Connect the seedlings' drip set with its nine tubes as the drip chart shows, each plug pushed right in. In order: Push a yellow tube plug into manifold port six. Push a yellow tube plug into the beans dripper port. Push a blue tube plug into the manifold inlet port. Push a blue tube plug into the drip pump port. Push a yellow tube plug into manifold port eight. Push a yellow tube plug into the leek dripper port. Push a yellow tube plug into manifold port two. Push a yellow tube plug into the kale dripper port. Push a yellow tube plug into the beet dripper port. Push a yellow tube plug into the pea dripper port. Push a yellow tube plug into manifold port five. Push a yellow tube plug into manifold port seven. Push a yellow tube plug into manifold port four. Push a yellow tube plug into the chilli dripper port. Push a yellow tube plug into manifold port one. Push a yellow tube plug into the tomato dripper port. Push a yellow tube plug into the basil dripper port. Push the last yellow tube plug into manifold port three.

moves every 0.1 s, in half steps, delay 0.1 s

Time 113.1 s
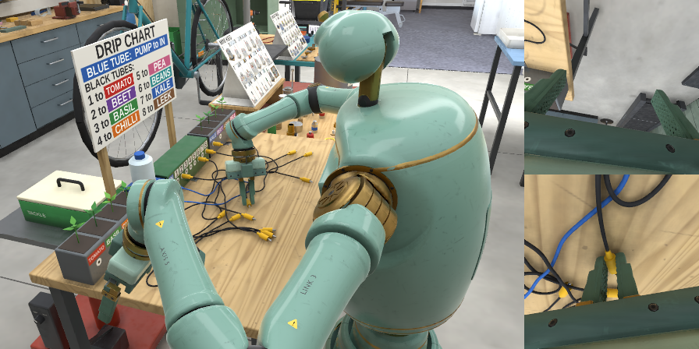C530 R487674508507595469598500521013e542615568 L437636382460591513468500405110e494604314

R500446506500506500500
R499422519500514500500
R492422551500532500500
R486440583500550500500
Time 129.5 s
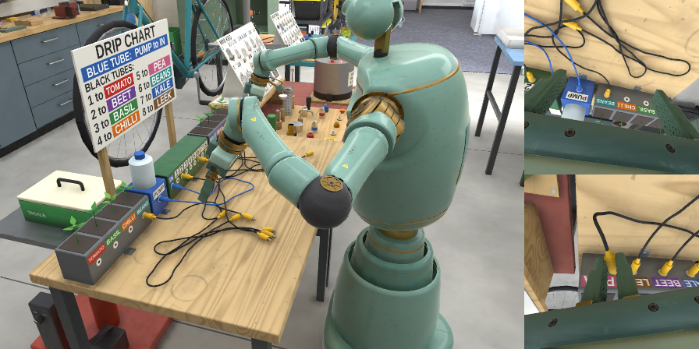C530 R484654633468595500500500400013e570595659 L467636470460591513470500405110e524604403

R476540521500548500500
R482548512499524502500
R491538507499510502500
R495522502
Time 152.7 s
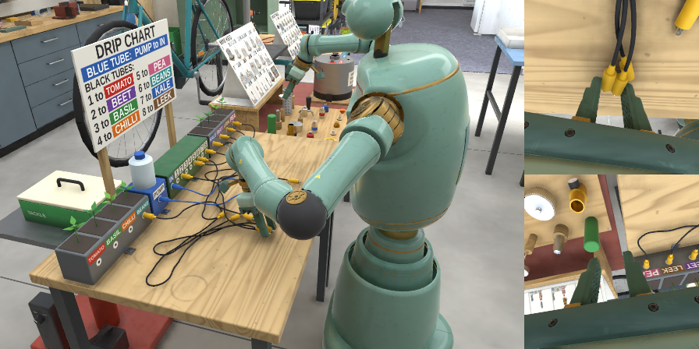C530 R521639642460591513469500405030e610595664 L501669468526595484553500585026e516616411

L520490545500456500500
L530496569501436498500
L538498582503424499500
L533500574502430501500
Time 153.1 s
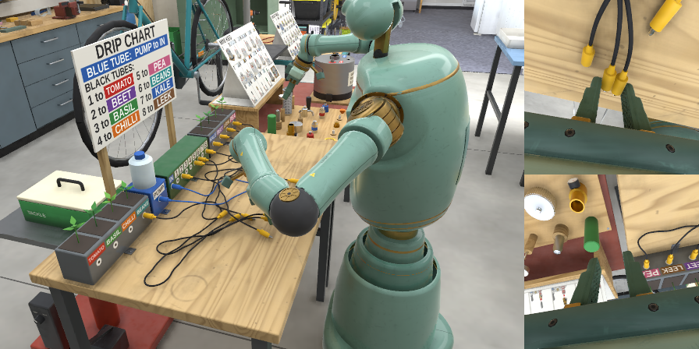C530 R521639642460591513469500405030e610595664 L506667479531595494517500598026e512616413

L527506556503446499500
L515520532503468499500
L505532513500488500500
L501528503
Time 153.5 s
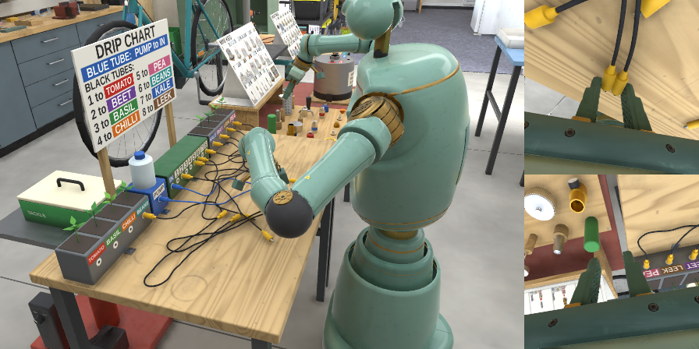C530 R521639642460591513469500405030e610595664 L511670490531595505483500599026e510620417

L500518500502500501516
L500510500
hold
hold
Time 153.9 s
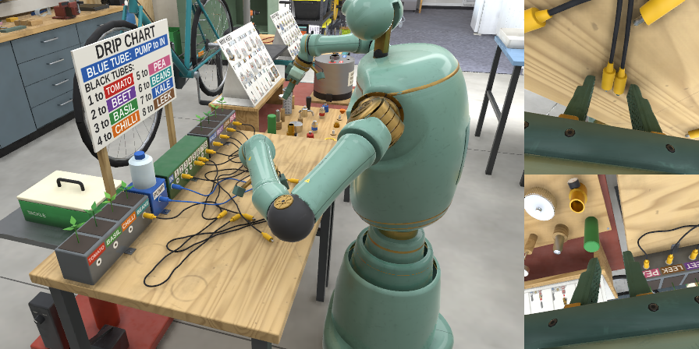C530 R521639642460591513469500405030e610595664 L511674490531595506483499599042e511622417

L500498500
L500492500
L501482498
L501466498
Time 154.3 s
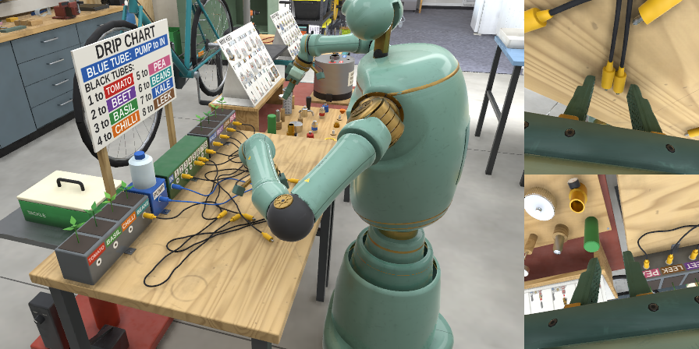C530 R521639642460591513469500405030e610595664 L511673490530595506483499599042e511622417

L499452497500500500488
L489456485498504499500
L475466466498510499500
L462482450500516500500
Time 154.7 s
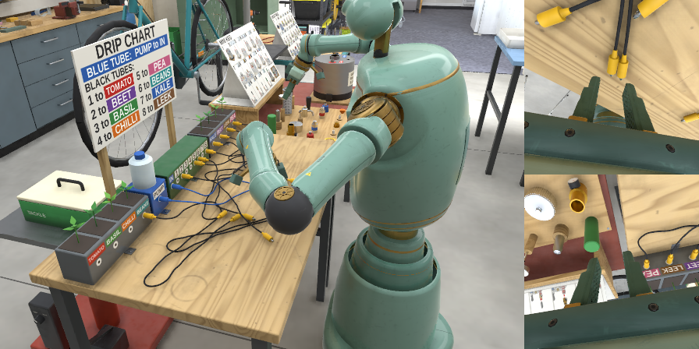C530 R521639642460591513469500405030e610595664 L509664487530595505485500599030e510617416

L455494441500518500500
L465500453500512500500
L480500475500508500500
L491500490
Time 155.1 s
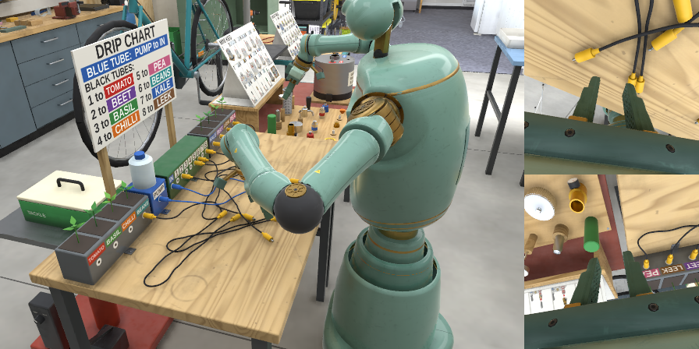C530 R521639642460591513470500405030e610595664 L501662477531595502495499600030e514612411

hold
hold
L501498498499502502500
L502498496500508500500
L500500494500518500500
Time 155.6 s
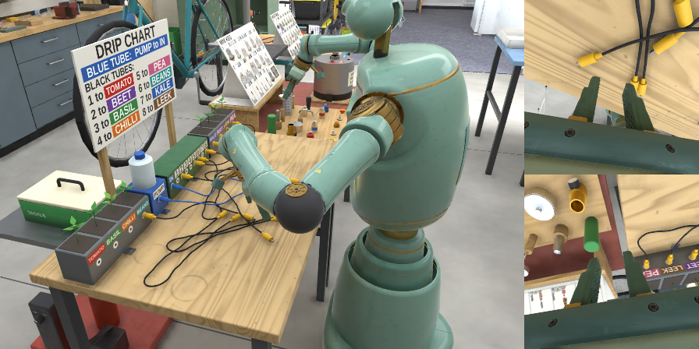C530 R521639642460591513469500405030e610595664 L500662476531595501497499600030e514612411

L502500490500528500500
L501500487498534499500
L502500486497538501500
L502500486499540502500
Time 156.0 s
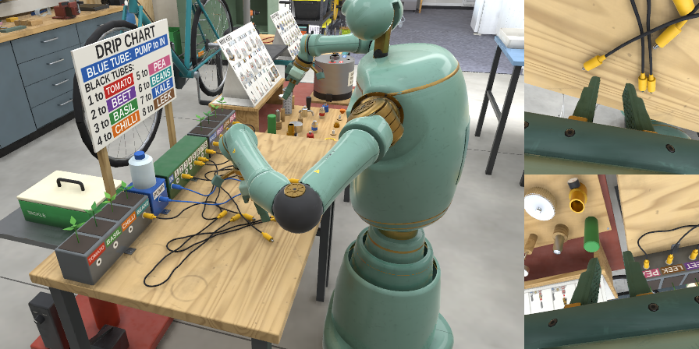C530 R521639642460591513469500405030e610595664 L500662474531595495517500599030e513613411

L502498486500540500500
L502498486500540500500
L502500486500540500500
L502500486500540500500
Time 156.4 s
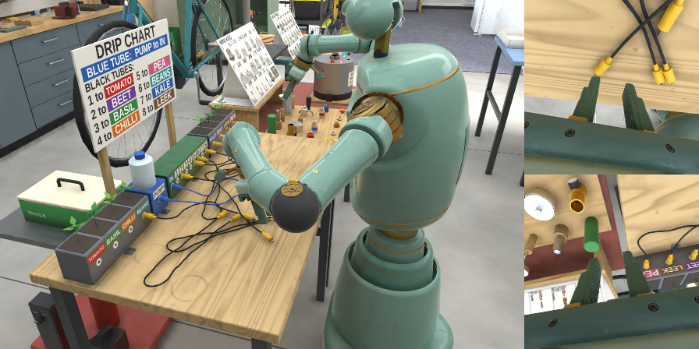C530 R521639642460591513469500405030e610595664 L501662471527595486546500589030e513613412

L502500486500538500500
L501504487499536502500
L500512489499530502500
L501526492500520500500
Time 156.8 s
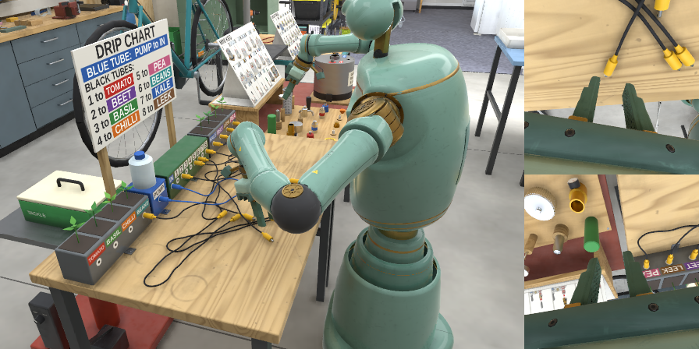C530 R521639642460591513469500405030e610595664 L501663468522595479570500571030e513614412

L502538496500510500500
L501542498500504500500
L500540500
L500528500
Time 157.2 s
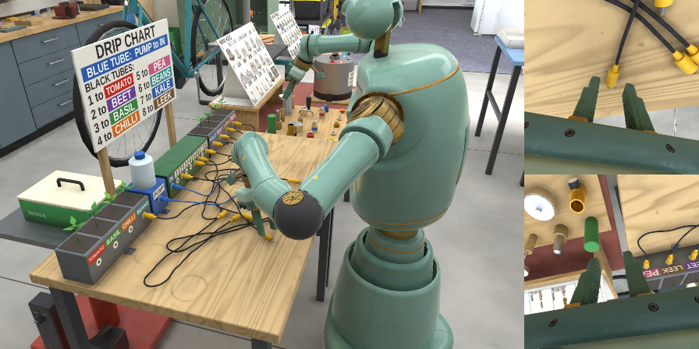C530 R521639642460591513469500405030e610595664 L501670467520595476577500564030e514618412

L500514500
hold
L500500500500500500469
hold
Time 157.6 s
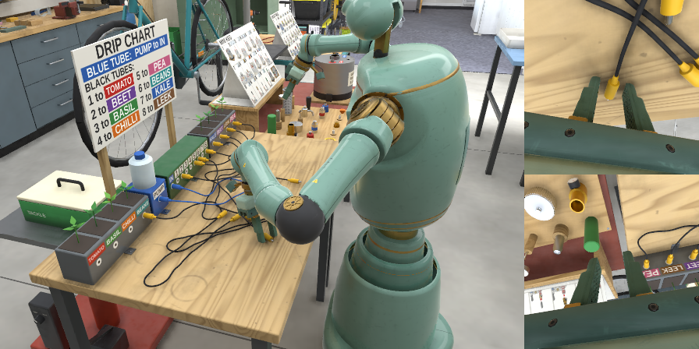C530 R521639642460591513469500405030e610595664 L501674467520595476577500564030e515620412

hold
hold
hold
L502492501
L502478501
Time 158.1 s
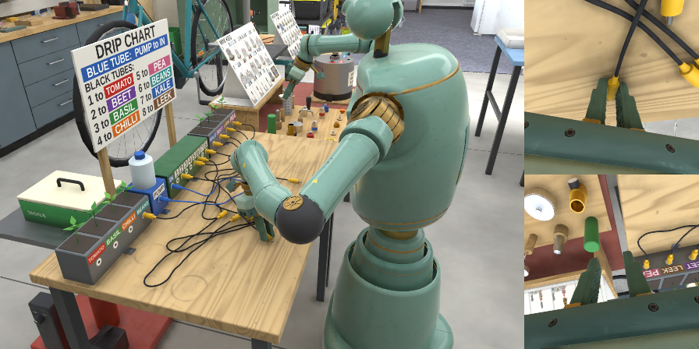C530 R521639642460591513469500405030e610595664 L500674467520595476577500564013e515620412

L498450504500496500500
L495424511500488500500
L488420530498468499500
L480428550498444499500e456452529
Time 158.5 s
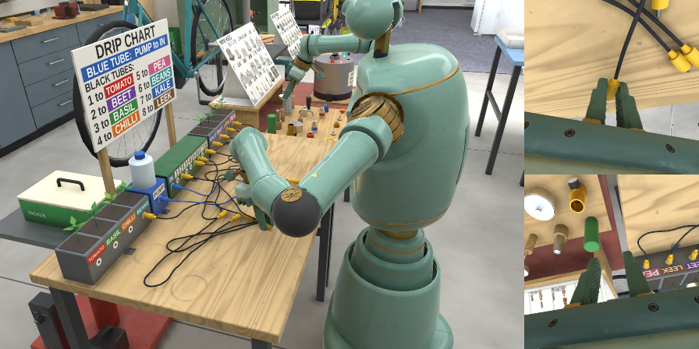C530 R521639642460591513469500405030e610595664 L500664468520595478574500567013e512615413

L472454569501426498500e454462538
L467478580501416498500
L466492583501412498500
L465498585502410501500
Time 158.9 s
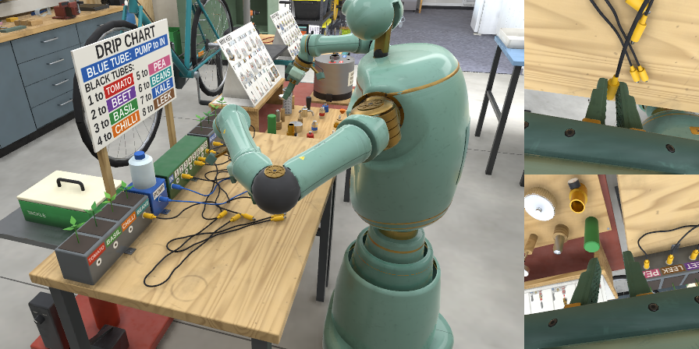C530 R521639642460591513469500405030e610595664 L494654482530595490531501595013e503607421

L465500585502410501500
L465500585503410499500
L465500585503410499500e483516530
L465500585502410501500e483516530
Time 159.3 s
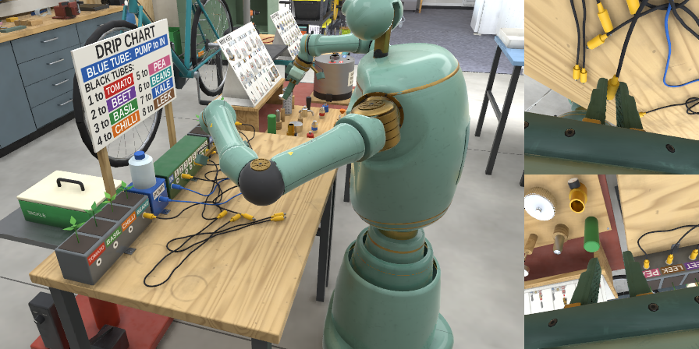C530 R521639642460591513469500405030e610595664 L486653501530595511463501593013e497608429

L465500585502408501500e483510532
L463498584504408502500
L463498584504410502500
L463500584502410501500
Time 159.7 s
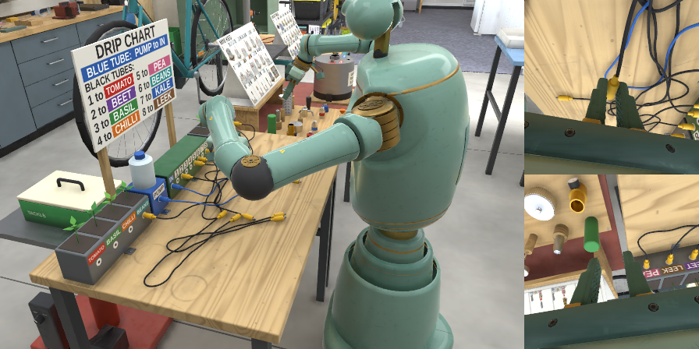C530 R521639642460591513469500405030e610595664 L478653519516595528412501548013e493610437

L463500584502410501500
L465500585504410502500
L465500585504410502500
L466500583501410503500
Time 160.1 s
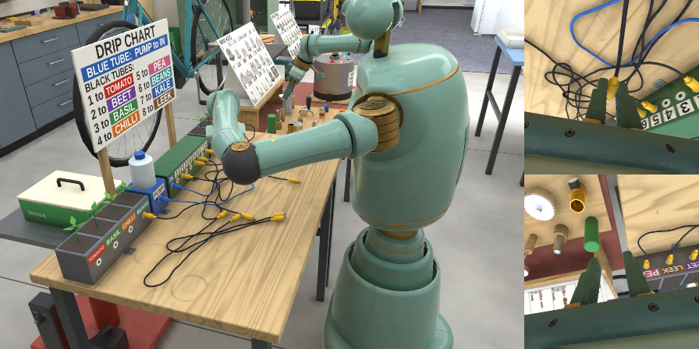C530 R521639642460591513469500405030e610595664 L470653538495595532402501481013e487608450

L466500583501410503500
L466502583501412503500
L466512577502420501500
L469526565502430501500
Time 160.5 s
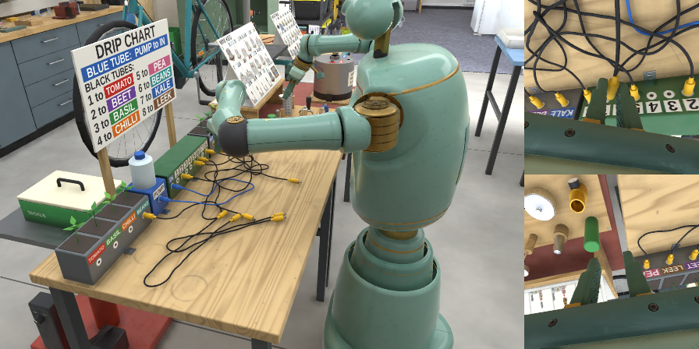C530 R521639642460591513469500405030e610595664 L462654556475595521436500424013e484602473

L476542544501454503500
L483550526501476503500
L489540511
L497526503502498501500
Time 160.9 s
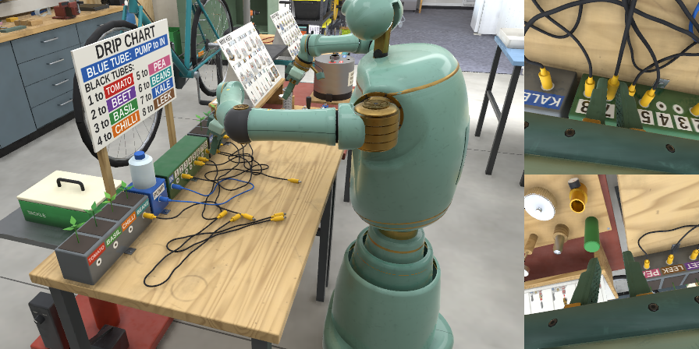C530 R521639642460591513469500405030e610595664 L456662566468594510468499405013e486604490

L500512500
hold
hold
L498500499
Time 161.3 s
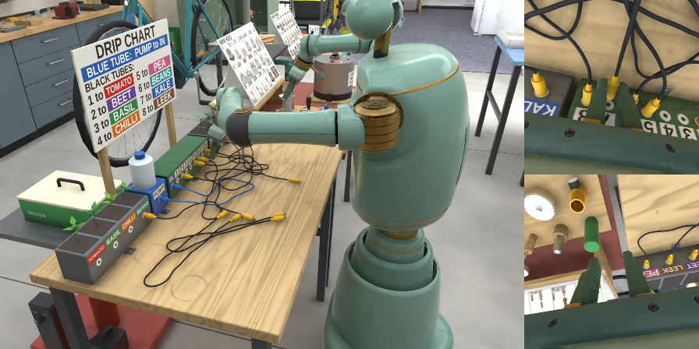C530 R521639642460591513469500405030e610595664 L455665567468594511469500405013e487606491

L494500500
L488500502
L486500503
L486500503
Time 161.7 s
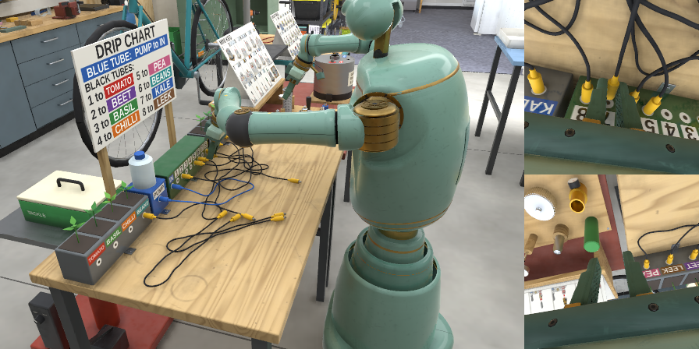C530 R521639642460591513469500405030e610595664 L453665567468594510469500405013e487606492

L488500504
L485498505
L480500507
L482500508
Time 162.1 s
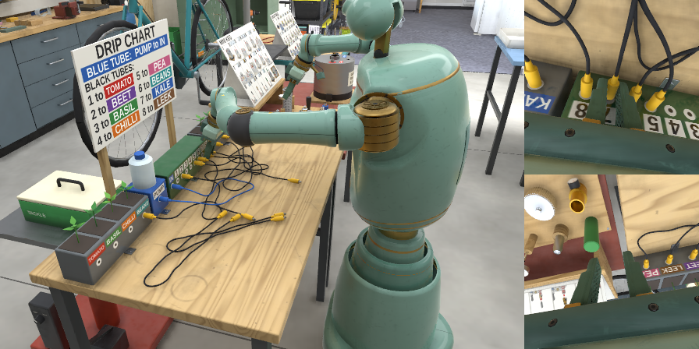C530 R522639642460591513470500405030e610595664 L450665568468594510469500405013e487607493

L483500506
L490500504501500503500
hold
L495500502
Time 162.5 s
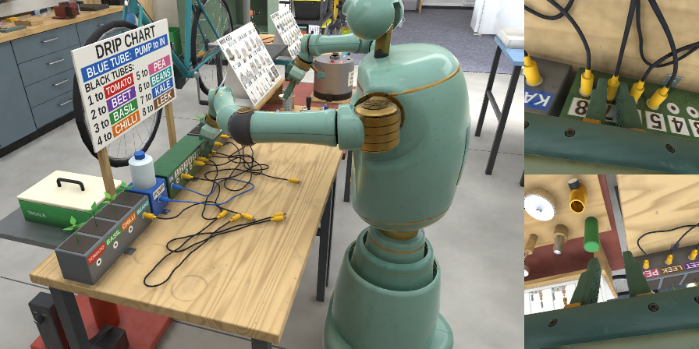C530 R522639642460591513470500405030e610595664 L449665568469594510469500405013e488607495

L497500501
L499500502
L502500501
hold
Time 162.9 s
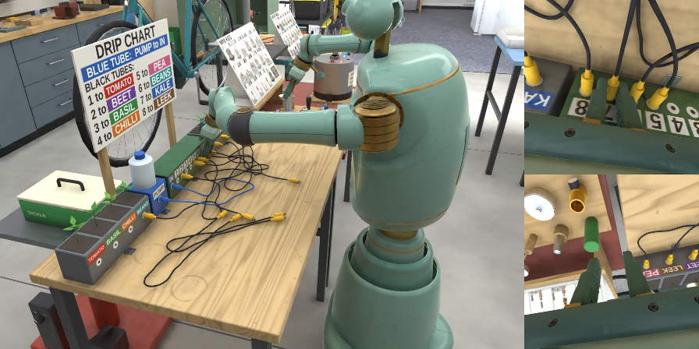C530 R521639642460591513469500405030e610595664 L449665568468594510470500405013e488607494

hold
hold
L502498501500500500510
L502498501500500500508
hold
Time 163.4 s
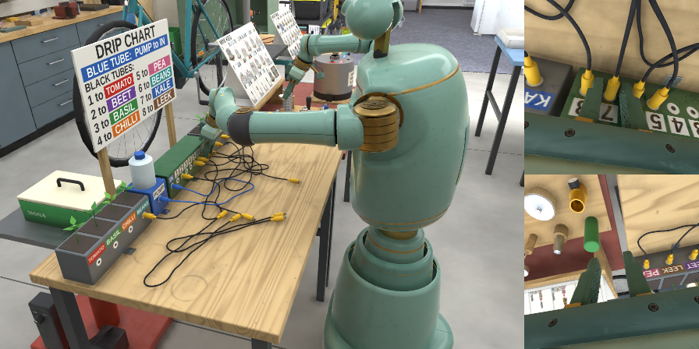C530 R521639642460591513469500405030e610595664 L449665568468594510469500405022e488607494

hold
L503494499
L503482497
L508462497500502500500
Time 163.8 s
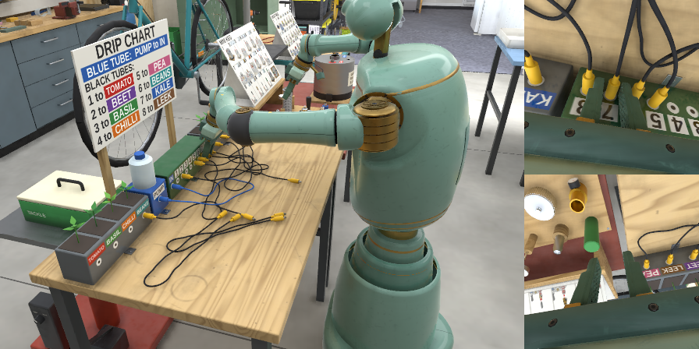C530 R521639642460591513469500405030e610595664 L449664568468594510469500405021e488607494

L516440493500508500500
L529440488500526500509
L544460481500550500500
L557482476500572500500
